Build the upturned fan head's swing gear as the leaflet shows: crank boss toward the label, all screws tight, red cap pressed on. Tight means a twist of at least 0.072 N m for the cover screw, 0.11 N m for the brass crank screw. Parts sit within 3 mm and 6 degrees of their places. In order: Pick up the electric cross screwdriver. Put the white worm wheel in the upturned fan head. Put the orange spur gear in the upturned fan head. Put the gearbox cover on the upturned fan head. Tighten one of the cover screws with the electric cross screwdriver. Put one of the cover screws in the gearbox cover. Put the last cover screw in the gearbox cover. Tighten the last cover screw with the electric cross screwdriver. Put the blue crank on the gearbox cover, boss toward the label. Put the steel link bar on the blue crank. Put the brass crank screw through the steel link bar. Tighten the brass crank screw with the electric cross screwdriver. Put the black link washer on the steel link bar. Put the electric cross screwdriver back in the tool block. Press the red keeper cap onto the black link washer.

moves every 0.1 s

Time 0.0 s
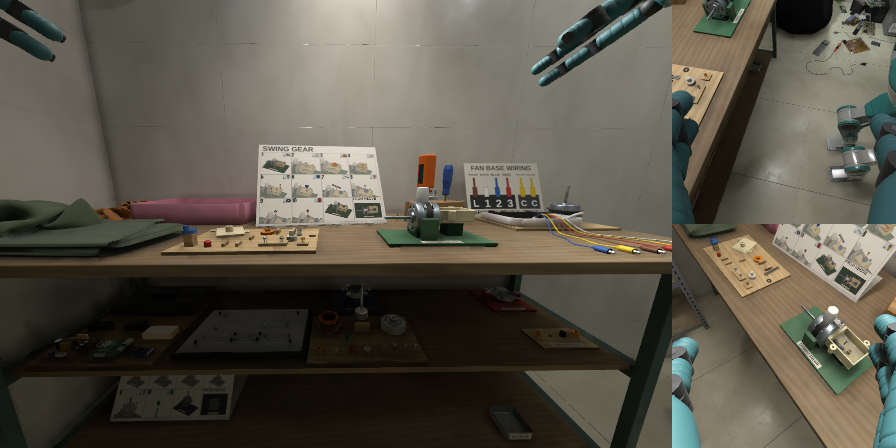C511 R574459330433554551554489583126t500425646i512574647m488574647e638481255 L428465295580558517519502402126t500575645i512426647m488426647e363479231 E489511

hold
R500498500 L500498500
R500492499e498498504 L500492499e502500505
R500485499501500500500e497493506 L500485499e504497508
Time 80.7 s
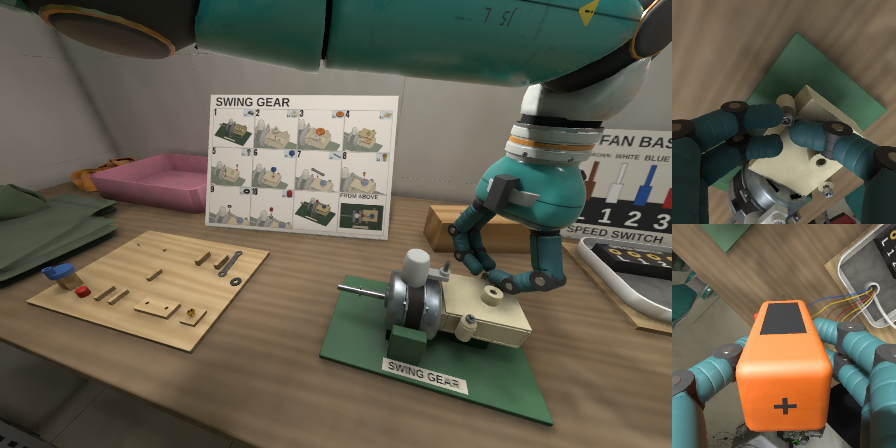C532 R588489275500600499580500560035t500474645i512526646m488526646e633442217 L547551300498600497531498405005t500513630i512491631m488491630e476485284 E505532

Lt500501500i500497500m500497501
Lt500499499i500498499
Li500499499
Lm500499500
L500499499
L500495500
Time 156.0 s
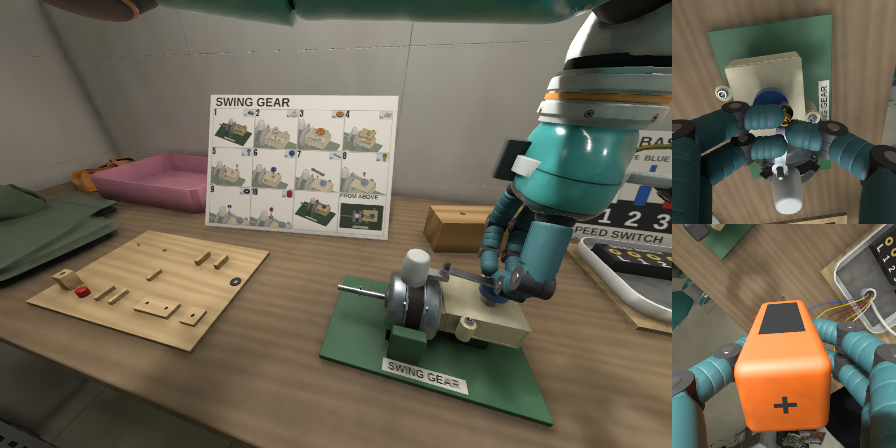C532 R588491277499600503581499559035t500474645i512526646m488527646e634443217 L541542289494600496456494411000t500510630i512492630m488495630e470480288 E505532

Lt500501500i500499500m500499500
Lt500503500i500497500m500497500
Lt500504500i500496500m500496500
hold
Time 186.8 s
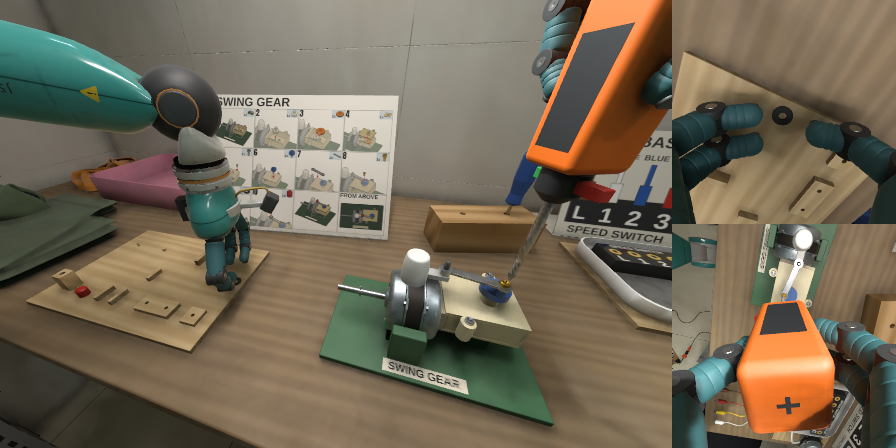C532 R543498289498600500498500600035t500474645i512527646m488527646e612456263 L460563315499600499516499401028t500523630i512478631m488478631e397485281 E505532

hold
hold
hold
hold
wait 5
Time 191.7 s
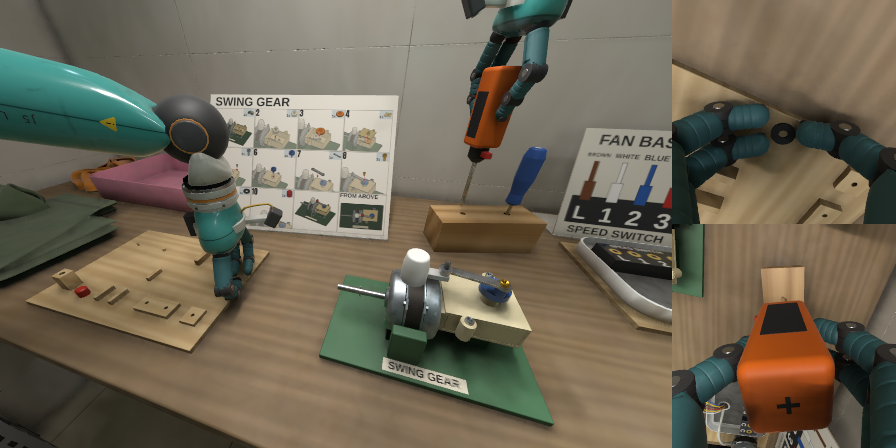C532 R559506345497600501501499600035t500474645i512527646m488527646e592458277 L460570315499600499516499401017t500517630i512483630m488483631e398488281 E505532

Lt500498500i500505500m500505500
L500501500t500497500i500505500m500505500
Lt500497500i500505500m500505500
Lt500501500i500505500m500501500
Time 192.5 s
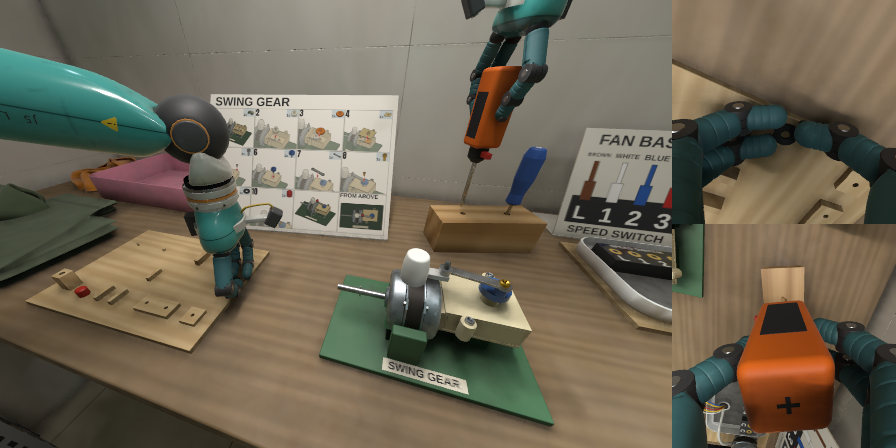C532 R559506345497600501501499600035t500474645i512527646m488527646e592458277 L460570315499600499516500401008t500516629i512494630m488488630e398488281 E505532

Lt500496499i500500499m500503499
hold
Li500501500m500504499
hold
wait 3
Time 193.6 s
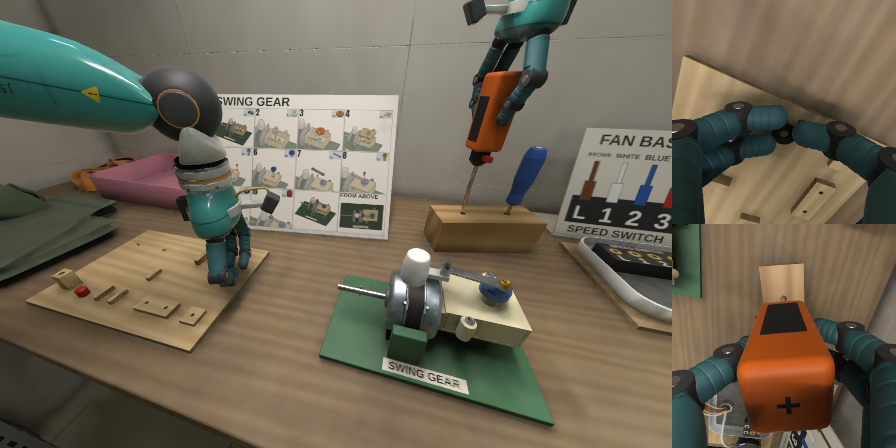C532 R561508345497600501504499600035t500474645i512527646m488527646e592459276 L460561315499600499513500401007t500514630i512494630m488487631e397485281 E505532

R503508500 L512456497500510500500
R501508500t500528489i500475491m500474491 L525460493500511500500
R500512500 L536468489499511500500
R500517500 L544475487499511500500
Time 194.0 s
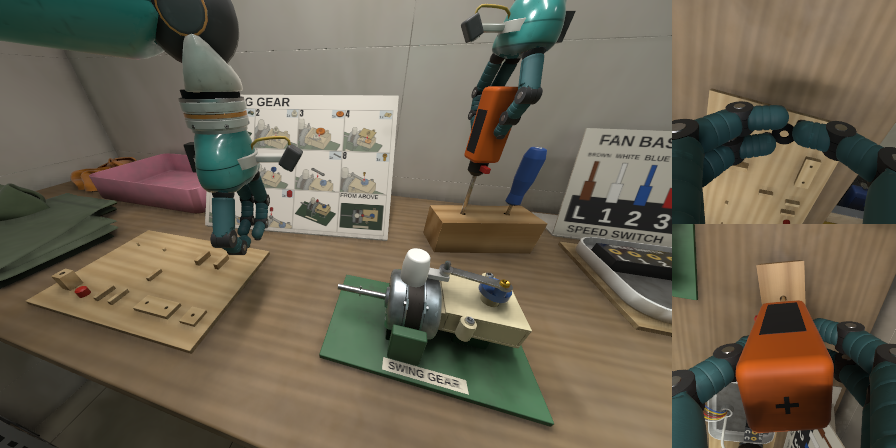C532 R561512345497600501506499600035t500474645i512527646m488527646e593461276 L469547312499600500498500400007t500514630i512495629m488487631e401478285 E505532

R500522500 L547479487500511500500
R501529499 L547481487500511500500
R501537499t500529487i500476492m500475492 L548484487499511500500
R501528502 L549484488500511500500
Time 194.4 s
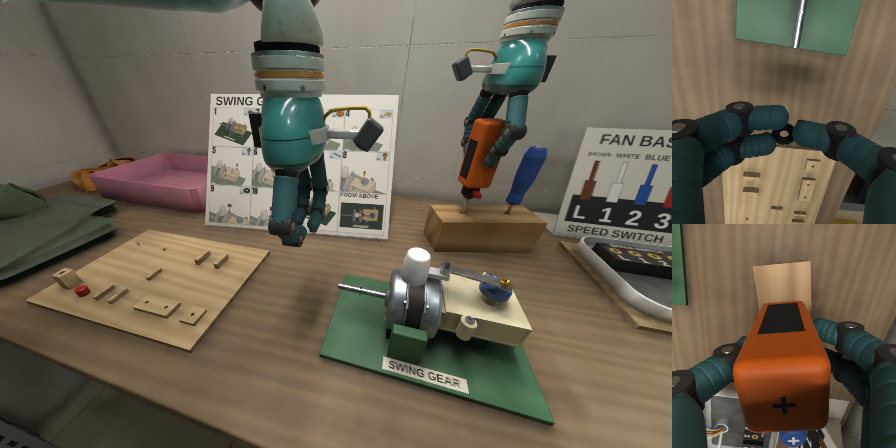C532 R562524345497600500506500600036t500474645i512526646m488527646e593467276 L493538306499600499480499402007t500514630i512495629m488487632e417476292 E505532

R500507501 L549483487501511500500t500496499m500506497
R499503498 L549489484500510500500
R499501499 L550494484500510500500
L551497486500511500500
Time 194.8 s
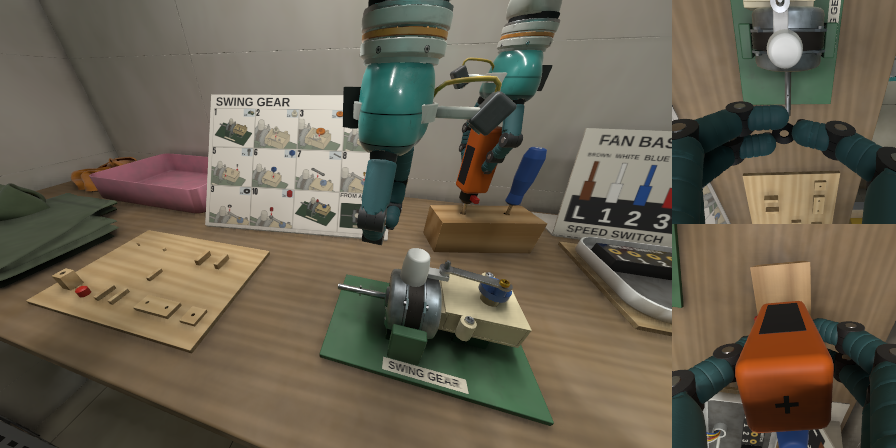C532 R561526345497600501506499600035t500474645i512526646m488527646e593468276 L511533300499600500466499406007t500514630i512495629m488487631e438474296 E505532

L551500486500511499500
L547504486500510499500
L532511490500507500500
L516516495
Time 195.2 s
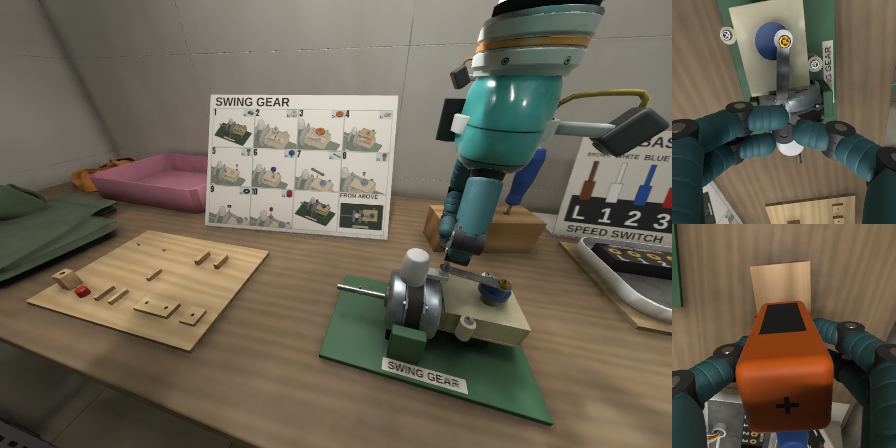C532 R562527347497600501505499600035t500474645i512526646m488527646e595469278 L532537296498600499453499412006t500514631i512495629m488487631e458475295 E505532

L504512499500501499500
L500505500
hold
hold
hold
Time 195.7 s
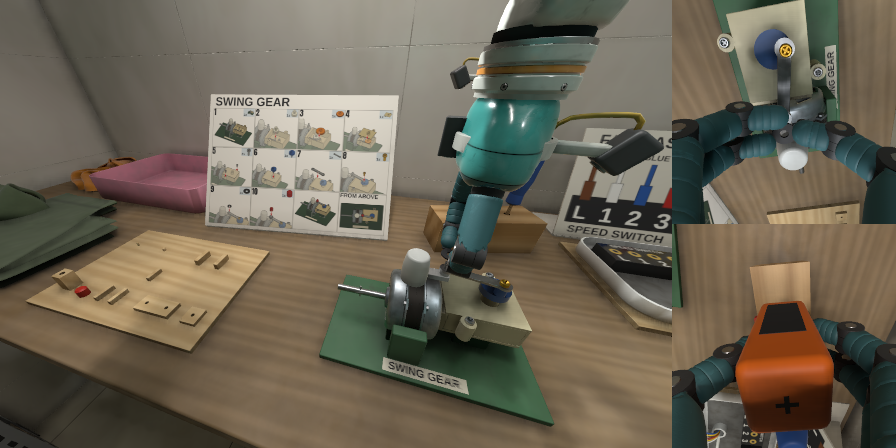C532 R561526345497600501506499600035t500474645i512526646m488527646e593468276 L532538294499600499452499412007t500514631i512495629m488487631e457476293 E505532

hold
hold
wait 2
L500502500501500500500
L500504500
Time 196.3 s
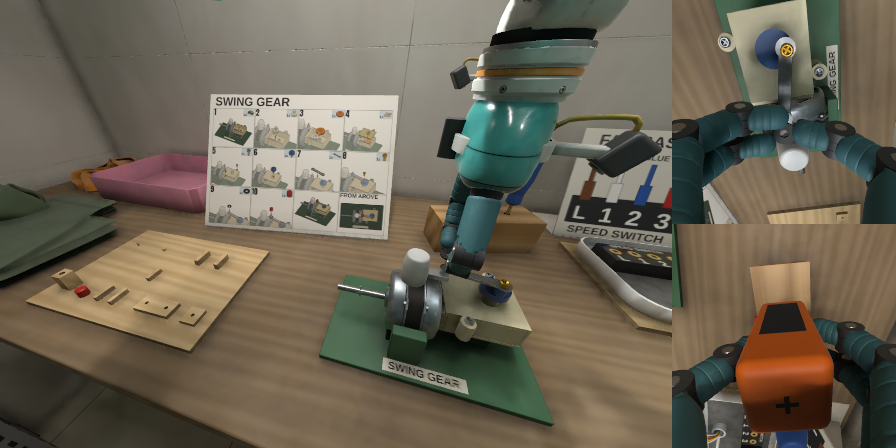C532 R561526345497600501506499600035t500474645i512526646m488527646e593468276 L531539294499600500453500412007t500514631i512495629m488487631e457476293 E505532

L500505499500500501500
L500505499
L500506500
L500506500
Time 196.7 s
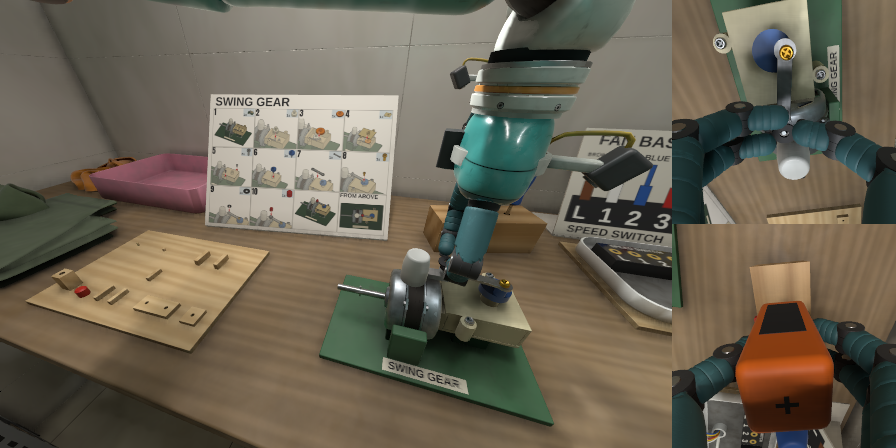C532 R561526345497600501506499600035t500474645i512526646m488527646e593468276 L531541294498600500453499412007t500514631i512495629m488487631e458478293 E505532

L500506500
L500505500
L499505500
Lt500497498i500501500m500505498
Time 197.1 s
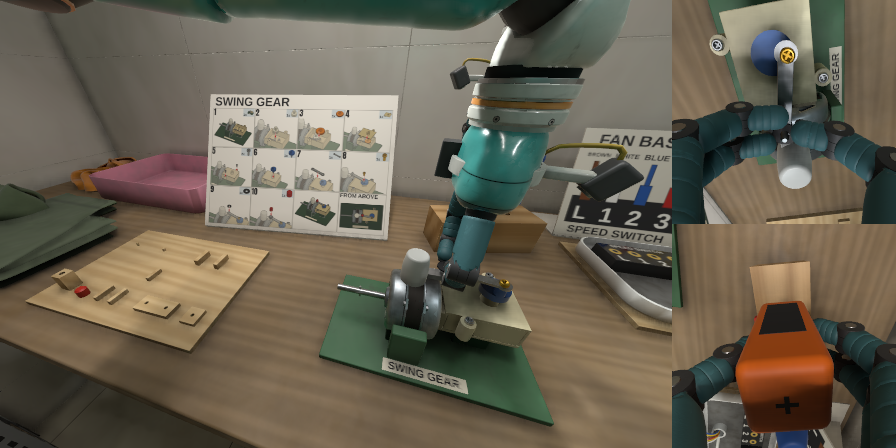C532 R561526345497600501506499600035t500474645i512526646m488527646e593468276 L532543294498600500453499412005t500513630i512495629m488487631e458479293 E505532

hold
hold
L500501500t500497498
hold
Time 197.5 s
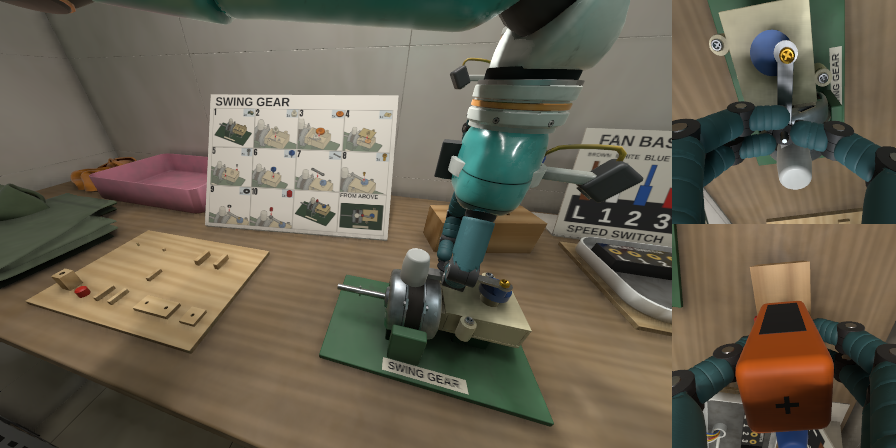C532 R561526345497600501506499600035t500474645i512526646m488527646e593468276 L532543294498600500453499412005t500513629i512495629m488487631e458479293 E505532

Lt500499499i500496501m500502499
Lt500502500i500491501m500499499
Lt500504500i500490501m500497499
hold
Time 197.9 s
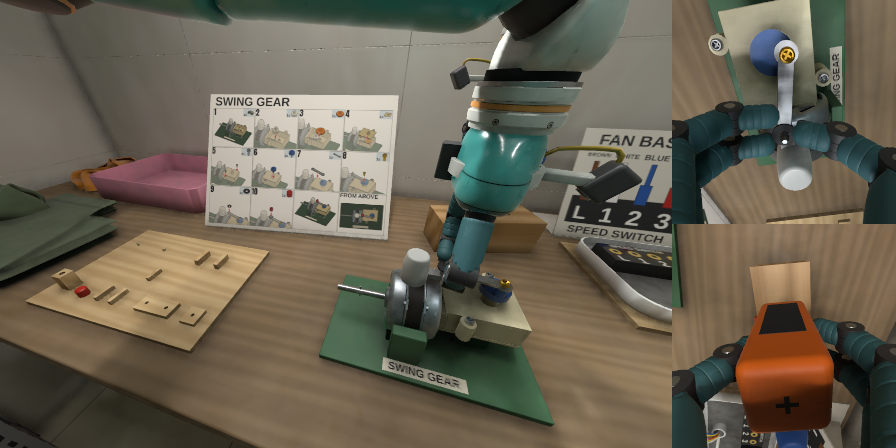C532 R561526345497600501506499600035t500474645i512526646m488527646e593468276 L532544294498600500453499412012t500515629i512487630m488486630e458479292 E505532

Lt500503500i500495500
Lt500501500i500498500
hold
hold
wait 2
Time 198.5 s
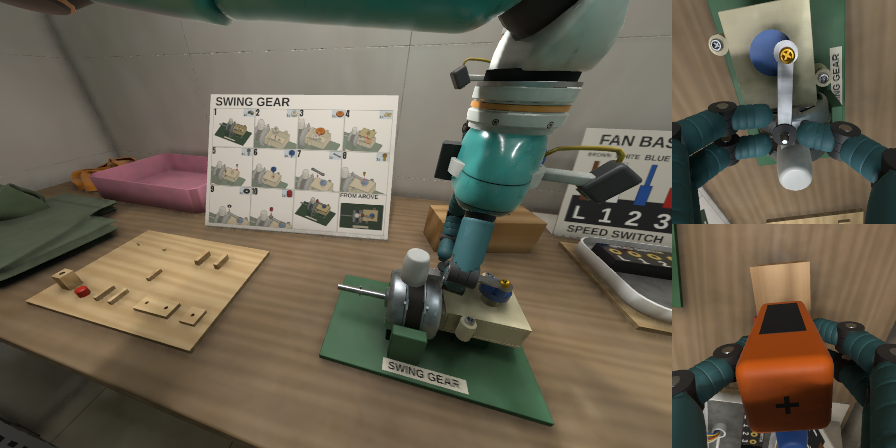C532 R561526345497600501506499600035t500474645i512526646m488527646e593468276 L532543294498600500453499412016t500517629i512485630m488485630e458479292 E505532

hold
R500500500t500520493i500484496m500483496 L500493500t500503500i500496500m500496500
Rt500505499i500496499m500496499 L498486500500499500500
Rt500499500i500501500m500501500 L490477500501494499500i500497500m500497500
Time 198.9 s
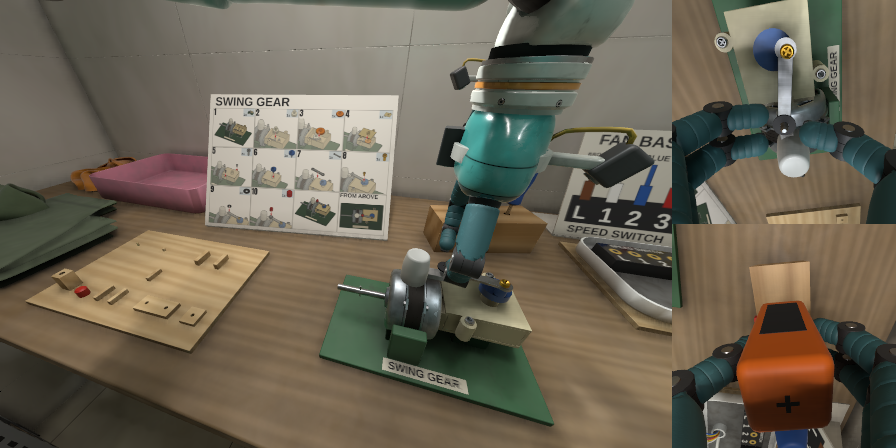C532 R562526345497600501506499600038t500473645i512527647m488528647e593468276 L531539294498600500454499411021t500519629i512481630m488481631e458477293 E505532

Rt500498500i500502500m500502500 L480474501501487499500
Rt500497500i500503500m500503500 L469482503502479497500
R499497500t500495500i500505500m500505500 L460494504503474496500
R500486500t500486500i500513500m500512500 L456500505504471495500
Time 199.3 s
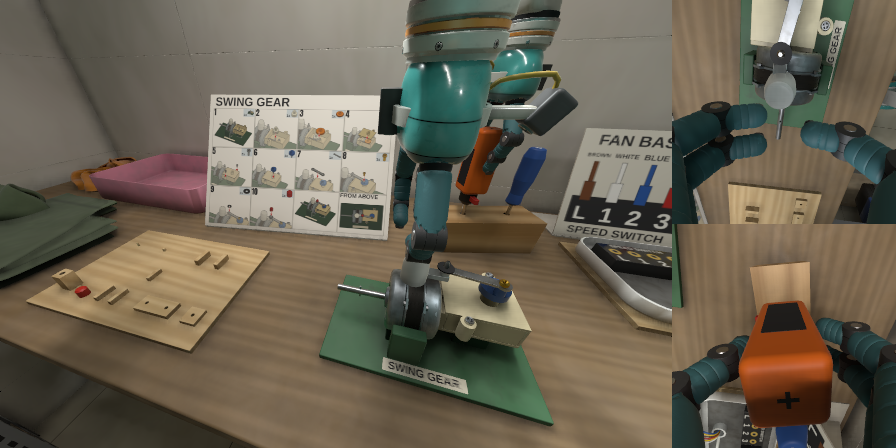C532 R561525345497600501506499600047t500468645i512532647m488532647e593468276 L517533296503600505485505401022t500520629i512481630m488481631e443474295 E505532

R500471500i500511500 L456502505504471495500
R502459499504500500500 L456503504503471495500
R504455498509500499500 L456503504503471494500
R508462498517501499500 L458504504503471495500
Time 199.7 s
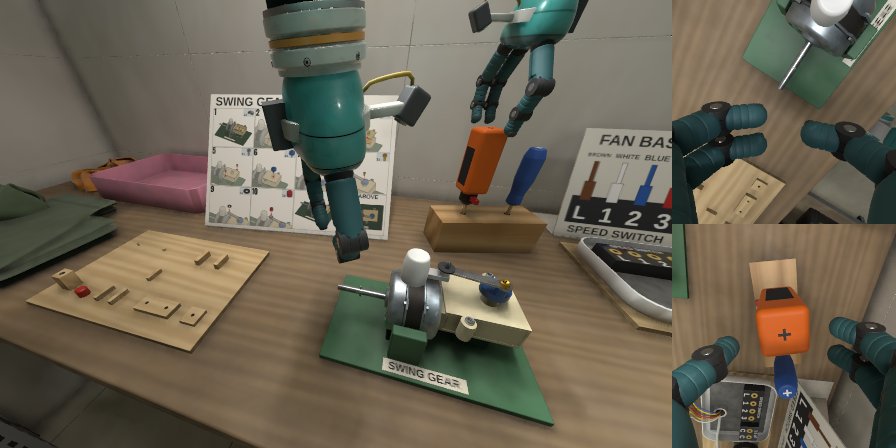C532 R563508345498599511506489599067t500457645i512541647m488541647e597460274 L498534298508599513529510405022t500520629i512481630m488481631e421476293 E505532

R510472497525501499500i500501500 L460505503502472495500
R513479496531500498500 L459506504501473495500
R513480496533500498500 L458506504501472496500
R509483496527500499500 L457506504501471496500
